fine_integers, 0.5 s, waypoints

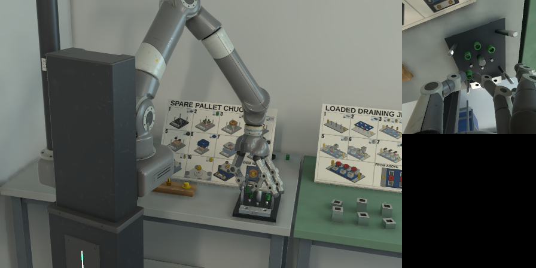R 417 -227 827, -15 -3 -99, -11 -99 5, 11, tips 0 -18 176, 30 105 171, 0 16 178, -30 114 166. Base. Camera -1080 -783 1575, 84 42 -34, 45 -89 3
41732,-22744,82658,30906,-1730,-2351,1091,0,-1833,17579,3034,10532,17107,0,1588,17807,-3034,11369,16629,0,0,0

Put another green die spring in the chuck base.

41868,-23649,80655,30832,-1885,-2245,0,0,-1453,17476,3034,10529,17106,0,1025,17627,-3034,11389,16626,1,0,0
